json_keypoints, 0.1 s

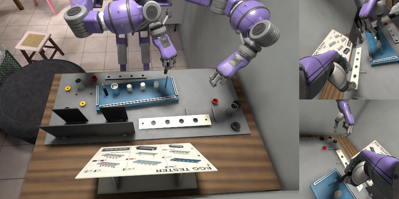R 493 170 234, -1 0 -100, 87 50 -1, 7, tips 15 36 125, 24 59 125, 6 58 125, -10 41 59. L 592 376 234, 0 0 -100, -52 85 0, 34, tips 15 -22 125, 23 -72 126, 6 -71 125, -10 -40 66. Base. Camera 989 58 797, -49 4 -87, 6 100 1
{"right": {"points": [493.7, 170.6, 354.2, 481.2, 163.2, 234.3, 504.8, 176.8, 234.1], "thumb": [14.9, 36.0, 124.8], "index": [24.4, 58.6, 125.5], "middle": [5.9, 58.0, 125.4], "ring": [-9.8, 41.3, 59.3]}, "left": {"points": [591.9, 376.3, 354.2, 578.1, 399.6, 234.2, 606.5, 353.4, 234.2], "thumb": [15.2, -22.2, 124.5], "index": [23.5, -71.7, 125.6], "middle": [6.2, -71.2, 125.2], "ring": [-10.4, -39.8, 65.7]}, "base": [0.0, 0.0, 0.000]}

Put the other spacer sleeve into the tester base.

{"right": {"points": [493.8, 181.2, 342.8, 484.9, 176.3, 222.8, 502.2, 186.3, 222.8], "thumb": [15.6, 42.4, 122.7], "index": [23.6, 55.1, 124.4], "middle": [6.6, 54.5, 124.1], "ring": [-9.8, 40.9, 60.1]}, "left": {"points": [591.9, 375.9, 354.0, 578.3, 398.9, 234.0, 606.4, 353.1, 234.1], "thumb": [15.1, -22.4, 124.8], "index": [23.4, -71.7, 125.6], "middle": [6.1, -70.6, 125.2], "ring": [-10.5, -40.4, 65.0]}}
